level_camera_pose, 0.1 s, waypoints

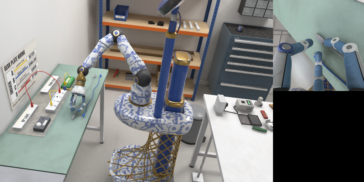R -306 995 1261, -10 73 -68, 11 69 72, 28, tips 0 -22 147, 20 11 147, -19 11 147. Base. Camera 1895, 5 55 84, 100 -9 0
R423749565490573432511569572028t500500500i500500500m500500500 B500500500

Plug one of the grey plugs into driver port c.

R423751563487572432513569571028
